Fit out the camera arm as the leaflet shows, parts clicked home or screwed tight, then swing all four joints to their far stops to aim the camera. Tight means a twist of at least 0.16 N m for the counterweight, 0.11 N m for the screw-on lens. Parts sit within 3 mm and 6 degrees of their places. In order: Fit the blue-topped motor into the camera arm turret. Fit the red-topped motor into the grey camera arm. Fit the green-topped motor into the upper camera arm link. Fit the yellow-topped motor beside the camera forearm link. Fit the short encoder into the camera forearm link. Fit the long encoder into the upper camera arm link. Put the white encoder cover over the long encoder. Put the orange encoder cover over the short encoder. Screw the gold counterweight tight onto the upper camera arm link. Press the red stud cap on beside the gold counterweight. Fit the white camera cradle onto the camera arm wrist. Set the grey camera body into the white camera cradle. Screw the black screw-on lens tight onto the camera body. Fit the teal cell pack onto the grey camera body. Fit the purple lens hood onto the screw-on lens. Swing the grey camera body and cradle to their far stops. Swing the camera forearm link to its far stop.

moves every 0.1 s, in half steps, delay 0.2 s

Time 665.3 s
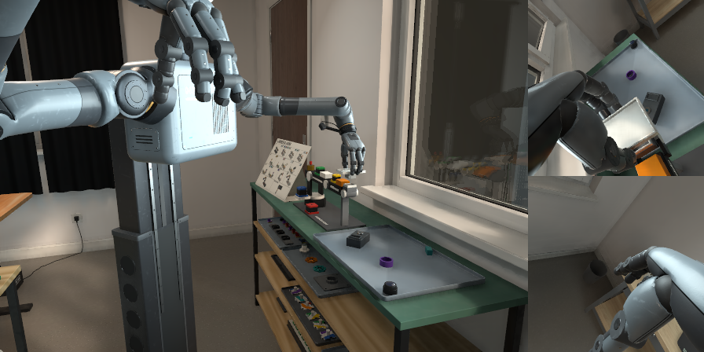C512 R480493354500600500576500435096t517487622i529606623m506607625r482607621e393498384 L581562585500600500474500596051t517487623i527420625m506420625r486457557e490503618

L499510498
L499522496
L499526496
L499524496500498500500
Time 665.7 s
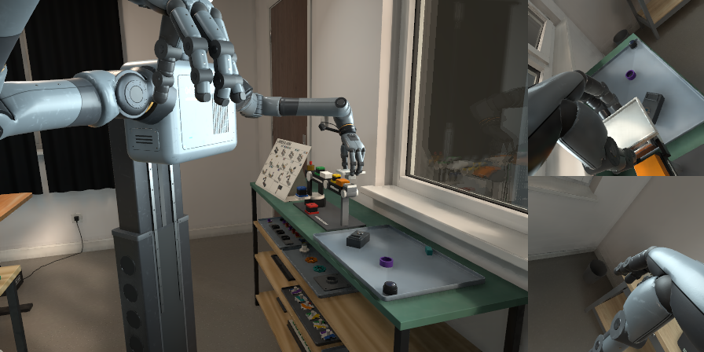C512 R480493354500600500576500435096t517487622i529606623m506607625r482607621e393498384 L580563585500600500474500596051t517487623i527420625m506420625r486457557e490504618

L498520497
L499518498
L500516500
L500516500
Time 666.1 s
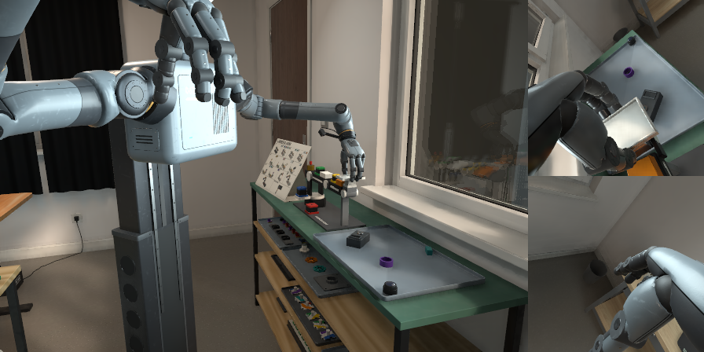C512 R480493354500600500576500435096t517487622i529606623m506607625r482607621e393498384 L580568584500600500473500596051t517488623i527420625m506420625r486457557e490505617

L500516500500500500500
R503500500
hold
hold
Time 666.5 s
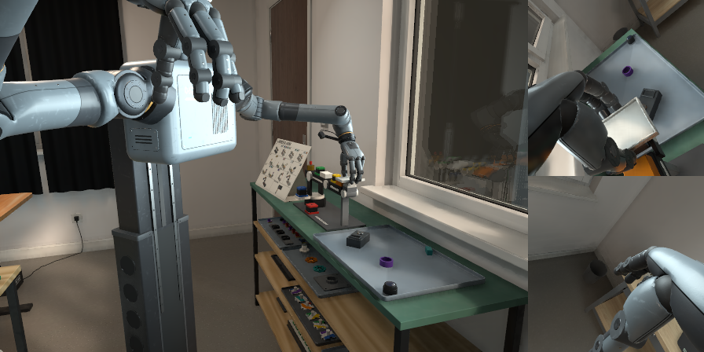C512 R480493354500600500576500435096t517487622i529606623m506607625r482607621e393498384 L580570584500600500473500596051t517489623i526421625m506421624r486457557e490506617

L502502499t501489500i500504500m500504500
Lt500496500i500502500m500501500
L503502500t500501500i500499500m500499500
Lt500501500i500498500m500498500
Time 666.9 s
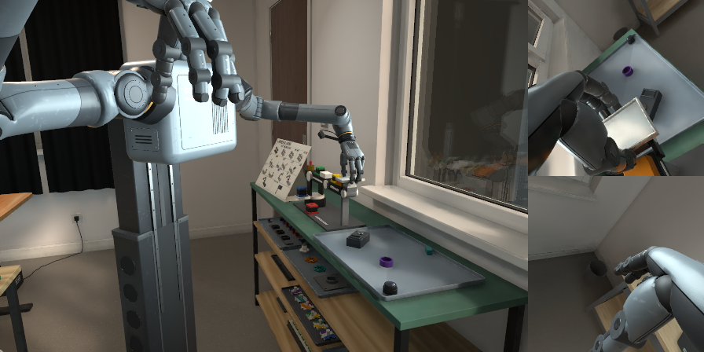C512 R480493354500600500576500435096t517487622i529606623m506607625r482607621e393498384 L580570584501600500473500596051t517489623i526421625m506421624r486457557e490506617

L500500500t500501500i500498500m500498500
L500498500t500502500i500497500m500497500
L500482500t500505500i501493500m500494500r500501502
L502466493497500500500t500508500i501491500m500492500r500501505
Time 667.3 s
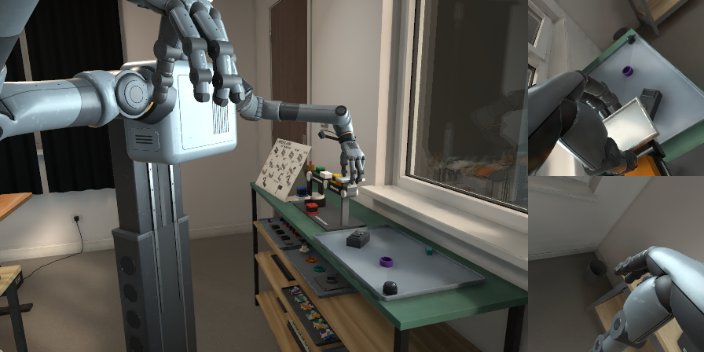C512 R480493354500600500576500435096t517487622i529606623m506607625r482607621e393498384 L580570584500600500473500596056t517491623i527419625m506419624r486457557e490506617

R500500500 L509470473490500497500t500505500r500502506e503496500
L516488456486500496500t500502500m500496500r500502506
L517508461486500496500t500499500i500499500r500501505
L513520474490500497500r500500504
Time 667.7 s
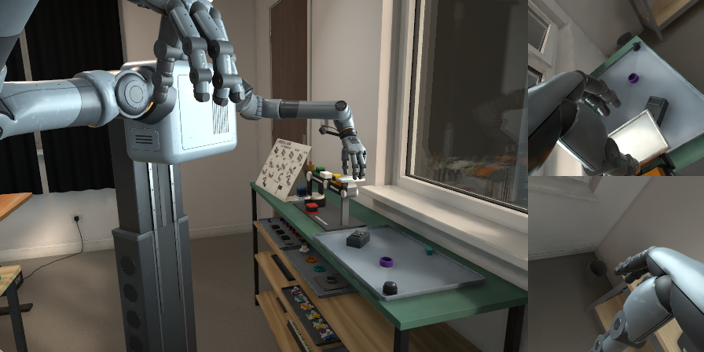C512 R480493354500600500576500435096t517487622i529606623m506607625r482607621e393498384 L582565580502600496473504596070t517498623i527410625m506411624r487459562e490505617

L506524488
L500522497
L498528501
L500532503t500495501
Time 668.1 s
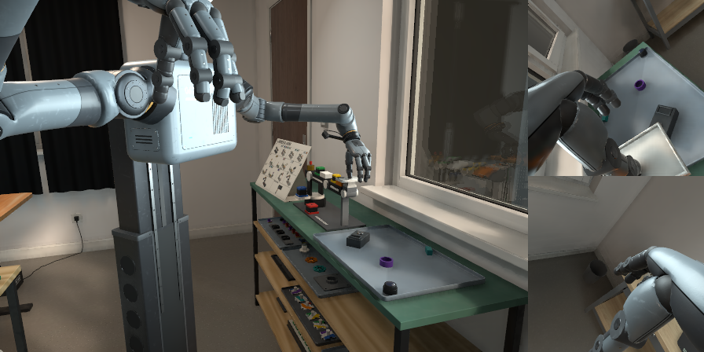C512 R480493354500600500576500435096t517487622i529606623m506607625r482607621e393498384 L584567575503600491473509596073t517500623i528410625m506410624r487460566e492508616

L501532504
L499530506t501493501
L501520507t501492501
L499508508t501491501
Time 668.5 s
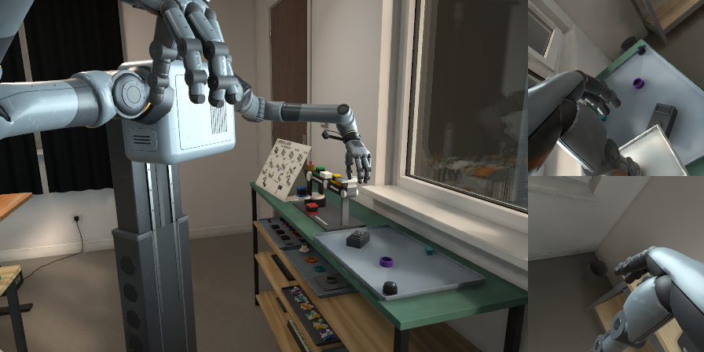C512 R479493353500600500576500435096t517487622i529606623m506607625r482607621e393498384 L584567574503600494473507596075t516501623i528410625m506410624r487459566e493508616

L501490507t501491501
L501476502492500499500t501492501e491498502
L499476498t501498500
Lt500503500
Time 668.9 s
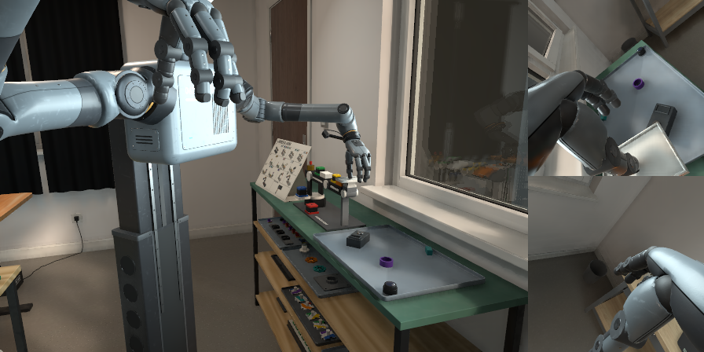C512 R481493355500600500576500435096t517487622i529606623m506607625r482607621e393498384 L584566575503600492473508596067t517494624i528410625m506410624r487459566e492508616

L497498500
Lt500504500
hold
hold
